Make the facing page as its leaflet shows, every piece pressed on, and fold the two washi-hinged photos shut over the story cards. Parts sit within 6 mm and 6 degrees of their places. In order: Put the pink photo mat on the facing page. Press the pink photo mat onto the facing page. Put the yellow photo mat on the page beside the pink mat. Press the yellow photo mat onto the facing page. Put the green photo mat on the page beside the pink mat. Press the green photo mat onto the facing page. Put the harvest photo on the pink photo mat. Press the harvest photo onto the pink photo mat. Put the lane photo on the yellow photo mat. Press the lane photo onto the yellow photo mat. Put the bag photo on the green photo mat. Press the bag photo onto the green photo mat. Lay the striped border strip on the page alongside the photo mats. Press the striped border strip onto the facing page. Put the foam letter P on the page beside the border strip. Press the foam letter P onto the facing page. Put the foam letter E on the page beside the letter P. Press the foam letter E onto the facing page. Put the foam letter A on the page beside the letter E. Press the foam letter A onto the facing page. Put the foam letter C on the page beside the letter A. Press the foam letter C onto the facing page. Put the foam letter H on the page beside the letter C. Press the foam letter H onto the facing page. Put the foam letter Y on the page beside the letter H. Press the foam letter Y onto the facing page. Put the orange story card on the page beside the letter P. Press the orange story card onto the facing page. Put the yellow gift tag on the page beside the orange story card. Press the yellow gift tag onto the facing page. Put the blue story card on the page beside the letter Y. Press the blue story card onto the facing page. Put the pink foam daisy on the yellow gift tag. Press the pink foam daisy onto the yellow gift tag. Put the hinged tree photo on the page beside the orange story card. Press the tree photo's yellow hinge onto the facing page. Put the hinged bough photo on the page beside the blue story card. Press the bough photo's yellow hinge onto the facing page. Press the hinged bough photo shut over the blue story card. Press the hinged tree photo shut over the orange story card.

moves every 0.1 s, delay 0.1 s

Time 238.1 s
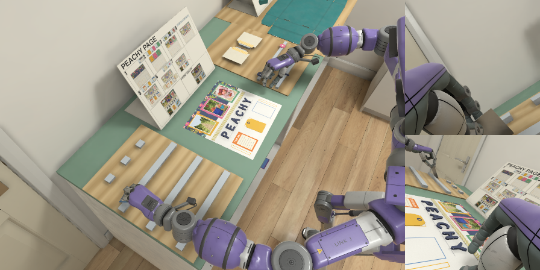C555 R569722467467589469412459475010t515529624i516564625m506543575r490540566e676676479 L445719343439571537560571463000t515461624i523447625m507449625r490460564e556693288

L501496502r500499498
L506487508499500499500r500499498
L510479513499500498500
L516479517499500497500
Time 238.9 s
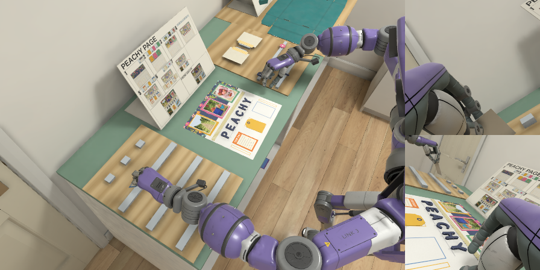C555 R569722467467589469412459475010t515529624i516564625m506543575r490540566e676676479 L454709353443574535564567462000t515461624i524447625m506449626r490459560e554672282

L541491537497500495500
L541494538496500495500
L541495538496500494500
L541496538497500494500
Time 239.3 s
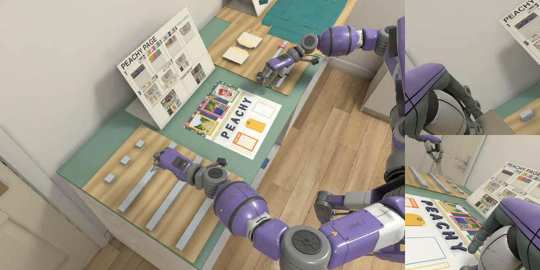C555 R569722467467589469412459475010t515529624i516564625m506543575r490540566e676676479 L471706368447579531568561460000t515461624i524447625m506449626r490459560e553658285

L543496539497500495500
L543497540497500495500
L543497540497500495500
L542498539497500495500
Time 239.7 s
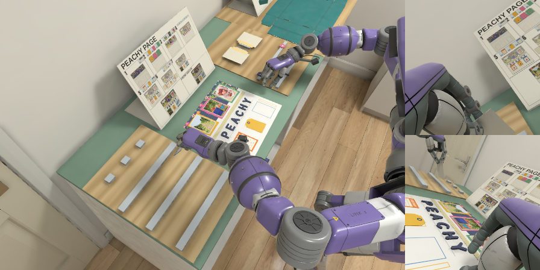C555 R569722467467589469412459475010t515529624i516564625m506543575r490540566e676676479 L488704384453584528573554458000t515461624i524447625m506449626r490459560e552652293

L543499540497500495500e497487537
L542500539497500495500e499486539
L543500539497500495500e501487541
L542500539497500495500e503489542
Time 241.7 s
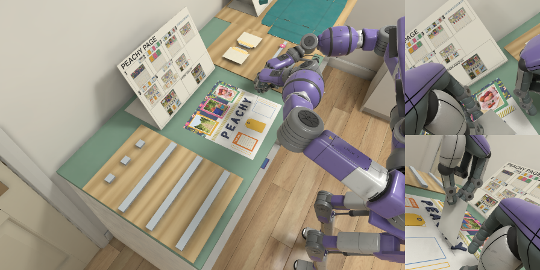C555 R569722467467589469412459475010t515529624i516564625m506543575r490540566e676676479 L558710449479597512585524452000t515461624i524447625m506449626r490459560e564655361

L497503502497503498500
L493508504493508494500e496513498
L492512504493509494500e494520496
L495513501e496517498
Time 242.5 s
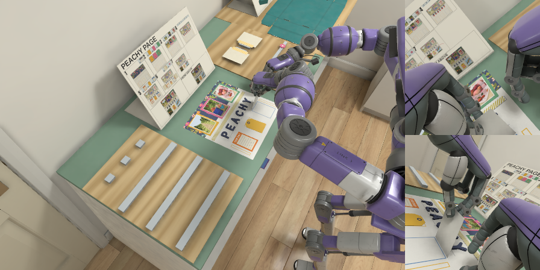C555 R569722467467589469412459475010t515529624i516564625m506543575r490540566e676676479 L556716450485599505581515443000t515461624i524447625m506449626r490459560e563664360

Lt501502500i500499499
Lt500502500i500498499m500498500
Lt500503500i500497500m500498500
Lt500504500i500496500m500496500
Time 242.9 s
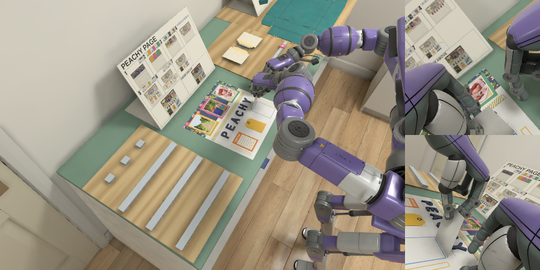C555 R569722467467589469412459475010t515529624i516564625m506543575r490540566e676676479 L556718450485599505581515443000t515462624i524446624m506448625r490459560e563666360

Lt500507500i500495501m500492500r500501502
Lt500507501r500501504
Lt500507501r500501504
Lr500500503
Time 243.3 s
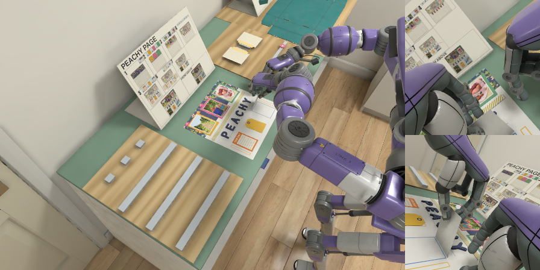C555 R569722467467589469412459475010t515529624i516564625m506543575r490540566e676676479 L556718450485599505581515443010t515466624i524441625m506442625r490459561e563666360

L499501501t500501500r500500502
L498503502t500498500e500506499
L498505501e500510500
L498506501t500497500e500512500
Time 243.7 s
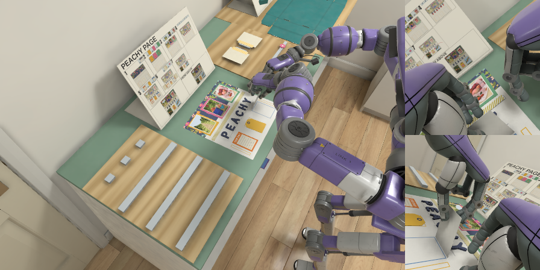C555 R569722467467589469412459475010t515529624i516564625m506543575r490540566e676676479 L555718451485599505581515443015t515470625i524440625m506439625r490460566e563667360

L499504500e500511500
L500502500e500509500
L503499498502498502500e499511497
L507499496505496504500
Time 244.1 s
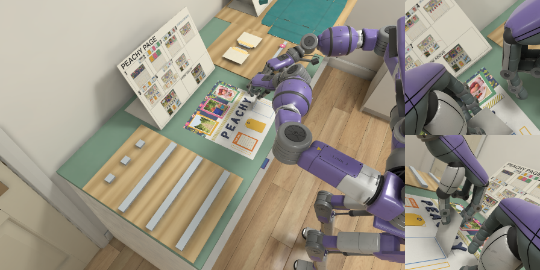C555 R569722467467589469412459475010t515529624i516564625m506543575r490540566e676676479 L555720451485599505581515443013t515467625i524440625m506439625r490460566e563671360

L510497494507494506500
L511497494507493507500e501508500
L509497495506494506500e502509501
hold
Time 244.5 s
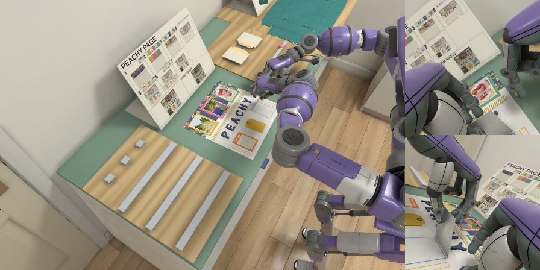C555 R569722467467589469412459475010t515529624i516564625m506543575r490540566e676676479 L558718449477597513583526451012t515467625i524440625m506439625r490460566e562675360

hold
hold
L501501500
L505503497502500504500e500509499
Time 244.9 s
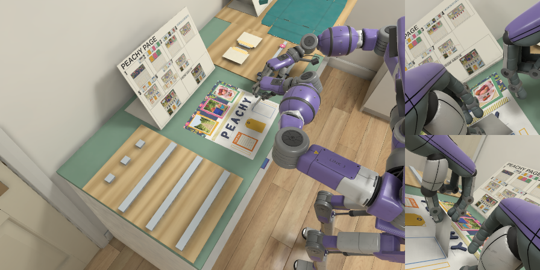C555 R569722467467589469412459475010t515529624i516564625m506543575r490540566e676675479 L559718448474596514584530454012t515467625i524440625m506439625r490460566e563676360

L511505494504500509500e501519497
L515508492506500512500e504524499
L517511491507500514500e506526499
L517515490508500515500e508528500
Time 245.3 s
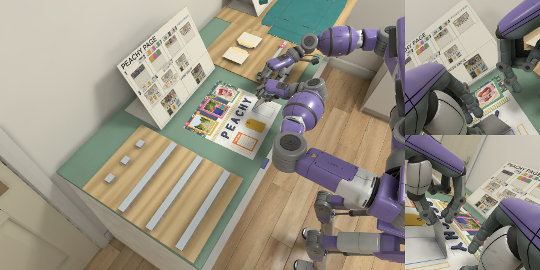C555 R569722467467589469412459475010t515529624i516564625m506543575r490540566e676676479 L563720446464591519580541456012t515467625i524440625m506439625r490460566e563682359

L517517491508500515500e510530499
L514518492508500514500e511530499
R498500499 L513518493507500513500e512528498
R491501495 L511516494506500510500e511524498
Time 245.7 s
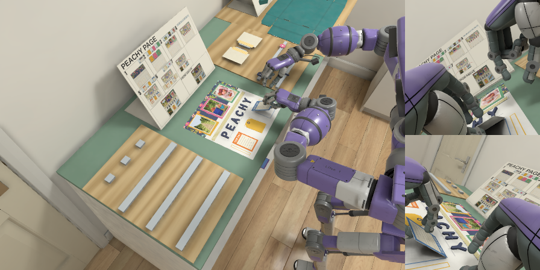C555 R569722467467589469412459475010t515529624i516564625m506543575r490540566e676676479 L568725443448581528571559461013t515467625i524440625m506439625r490460566e567694359

R484502489 L508511495504500506500e508517498
R480505478 L509507495501500503500e506513498
R478506470501500500500 L511502494e505511498
R482507471 L514495492e505511497
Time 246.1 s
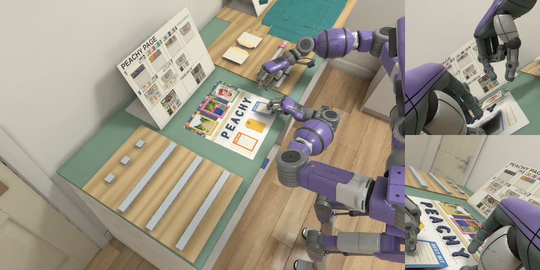C555 R564723462467589469412459475010t515529624i516564625m506543575r490540566e672677479 L573730441438571534562571466013t515467625i524440625m506439625r490460566e571702358

R487508477 L513490492e505511497
R493505488 L508492495e503507498
R498502496
L500500500
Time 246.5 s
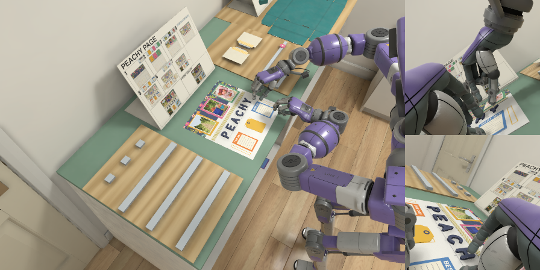C555 R558726453467589470412459475010t515529624i516564625m506543575r490540566e666679479 L578728438438571534562570466013t515467625i524440625m506439625r490460566e573706357

hold
R499501499 L499499499t500503500i499497500m500498500
R494507493e491500500 L492492495500503500500t500504500i499496500m500497500e493503487
R489513487 L483484490500507500500e485507472
R490515488 L469482482500510500500i500498500e475504456
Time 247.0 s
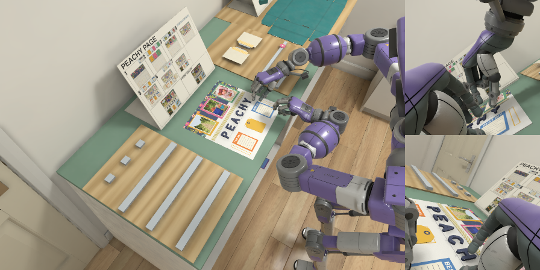C555 R557727452467589469412459475010t515529624i516564625m506543575r490540566e665679479 L578727438438571534562570465015t515469625i524438625m506438625r490460566e571707355

R495514493 L459483476501511500500e466492445
R499508498 L455486474501512500500e464481440
R500503500 L454488473500513500500e468476436
R500497500 L454490473500513500500e476474435
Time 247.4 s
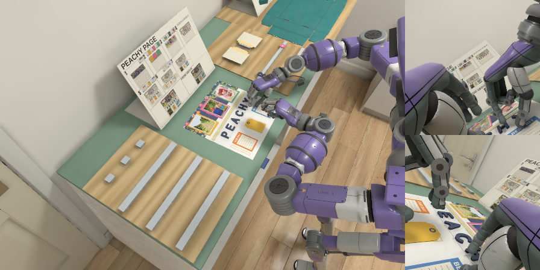C555 R554732448467589470412459475008t515531624i516564625m506543575r490540566e661680479 L562719429445571544555570456020t515471624i523436625m506436625r490460566e559704333

R502492498 L454491473500513500500e484472436
R513493492 L454492473500512500500e491474439
R524499487 L455493473501512499500e497475443
R519505490 L454494473501513499500e502476448
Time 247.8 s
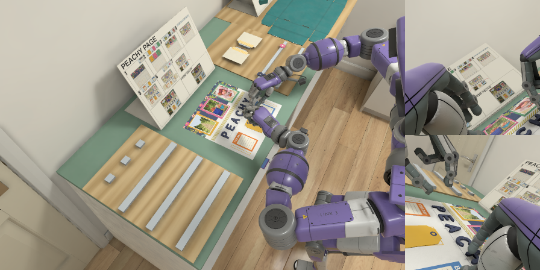C555 R556730447467589470412459475009t515529624i516564625m506543575r490540566e663679479 L543715417454571553546570446020t515471624i523436625m506436625r490460566e552693306

R507509496 L453495473500513500500e505480455
R500508499 L451496472500513500500e507485463
L453498473500513500500e508492472
R500497500 L461501477500511500500e507498482
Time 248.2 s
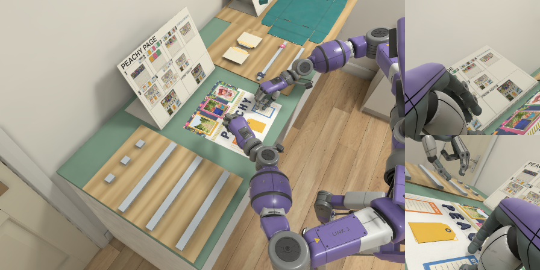C555 R561732445467589470412459475007t516532624i516564625m506543575r490540566e667678479 L523713406464571561536570438020t515471624i523436625m506436625r490460566e553685287

R502492499t499497501 L470504483500508499500
R513493493 L485503491500505499500
R524498487 L495501496
R519505489
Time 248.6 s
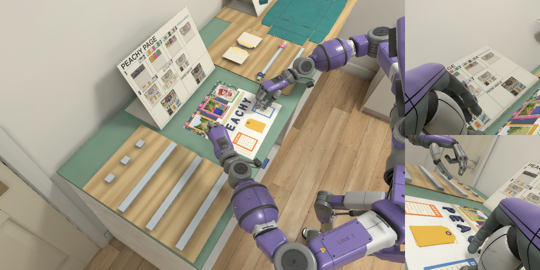C555 R563730443467589470412459475010t515529625i516564625m506543575r490540566e669677479 L511714398473571565528570434020t515471624i523436625m506436625r490460566e555684283

R507510496
R500509499t500501500
R500503500t500499500
R500495499
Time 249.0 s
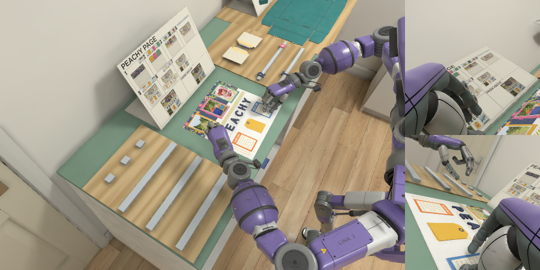C555 R568732441467589470412459475007t516532624i516564625m506543575r490540566e673676479 L511714398473571565528570434020t515471624i523436625m506436625r490460566e555684282

R499486499t499496501
R499477500
R500474500t500499500
R501482500
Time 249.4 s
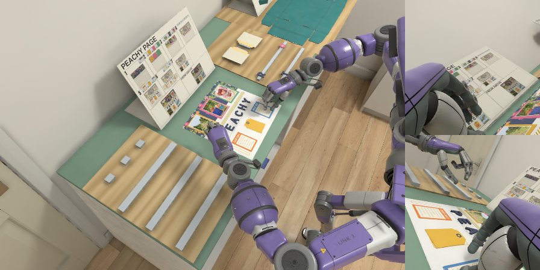C555 R568727441467589470412459475010t515529625i516564625m506543575r490540566e674675479 L511714398473571565528570434020t515471624i523436625m506436625r490460566e555685282

R500493500t500501500
hold
hold
R503495511500503498500t500497500i499503500
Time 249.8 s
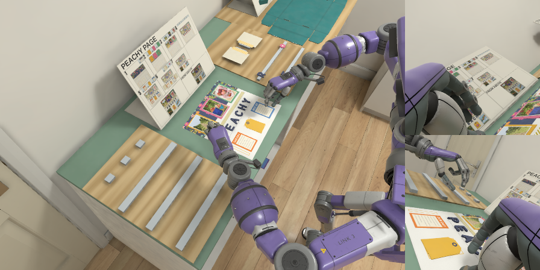C555 R568722441467589470412459475010t515529625i516564625m506543575r490540566e675673479 L511714398473571565528570434020t515471624i523436625m506436625r490460566e555685282

R507490524501506496500t500491500i499509500
R511489538502510495500
R514492547502512494500
R516495552502513493500i500502500
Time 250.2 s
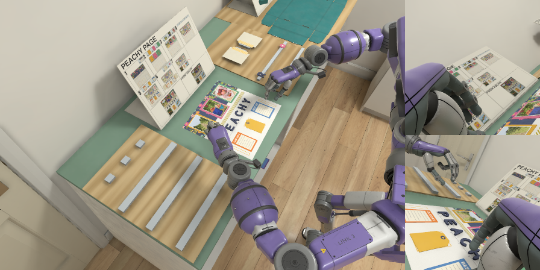C555 R570720447469591472410463479018t515524625i515570625m506543575r490540566e679671478 L511714398473571565528570434020t515471624i523436625m506436625r490460566e555684282

R516496553502513493500
R515497552502513493500
R515498552503513493500
R515498552503513493500
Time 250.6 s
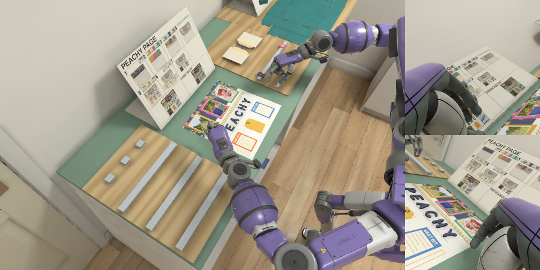C555 R578717472474595481404473499023t515521625i515573625m506543575r490540566e686669477 L511714398473571565528570434020t515471624i523436625m506436625r490460566e555685282

R515499552502513493500
R515500553502513493500
R515501552503513493500
R515501552503513493500
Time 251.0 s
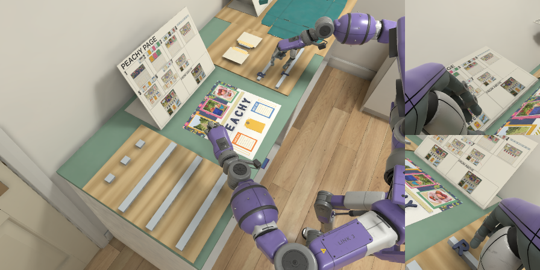C555 R584717495481597488403483516023t515521625i515573625m506543575r490540566e687669476 L511714398473571565528570434020t515471624i523436625m506436625r490460566e555685282

R515501551503513494500
R515502552503512494500
R515503553503513493500e485499505
R514504552503513493500e481498506
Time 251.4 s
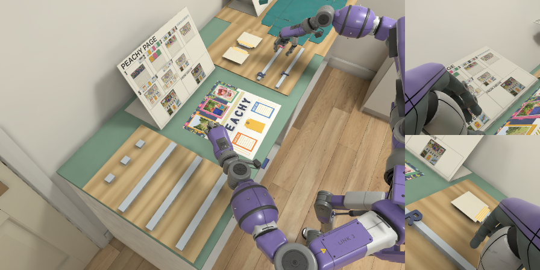C555 R591717517488599495406491534023t515521625i515573625m506543575r490540566e684669477 L511714398473571565528570434020t515471624i523436625m506436625r490460566e555684282

R514505551503513493500e478498505
R512508543502511494500
R508508532502508495500
R504506518502505497500
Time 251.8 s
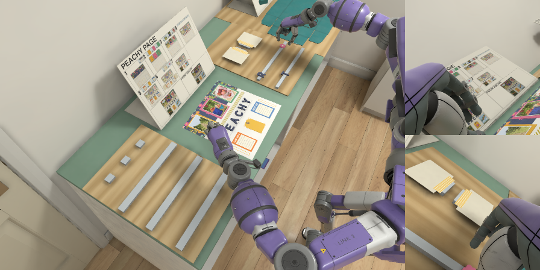C555 R597720538497600498413498550023t515521625i515573625m506543575r490540566e675669479 L511714398473571565528570434020t515471624i523436625m506436625r490460566e555684282

R501502506
hold
hold
R500509499
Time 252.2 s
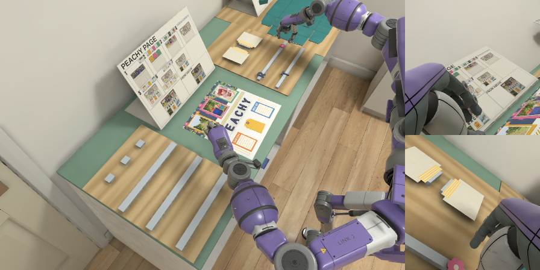C555 R598721543500600500416500554023t515521625i515573625m506543575r490540566e672669479 L511714398473571565528570434020t515471624i523436625m506436625r490460566e555684282

R500517499
R500520499
R500516499
R500511500
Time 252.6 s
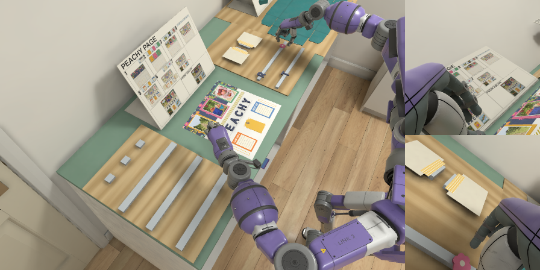C555 R598727542500600500416500554023t515521625i515573625m506543575r490540566e672670479 L511714398473571565528570434020t515471624i523436625m506436625r490460566e555684282

R500507500
hold
hold
hold
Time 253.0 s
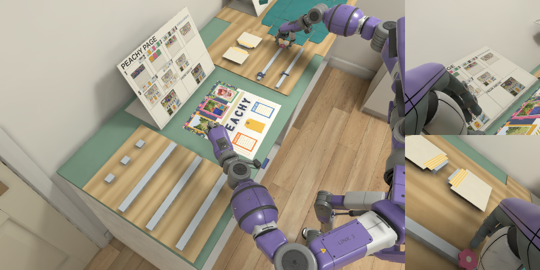C555 R598730542500600500416500554023t515521625i515573625m506543575r490540566e672671479 L511714398473571565528570434020t515471624i523436625m506436625r490460566e555684282

Rt500506500i500496500
hold
Rt500506500i500495500
Rt500505500i500495500
Ri500495500
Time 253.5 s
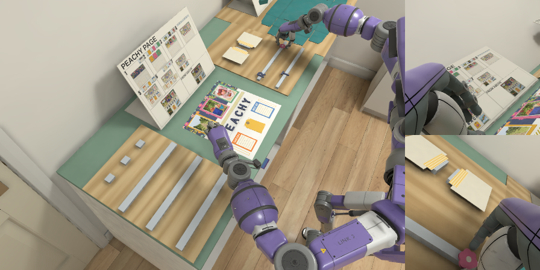C555 R598730542500600500416500554015t515526625i515569625m507543574r490540566e672671479 L511714398473571565528570434020t515471624i523436625m506436625r490460566e555684282

Rt500502499i500499500
Rt500504498i500497499m500500498r500500498
Rm500500497r500500497
R500498500t500505499i500495499m500500497r500500497
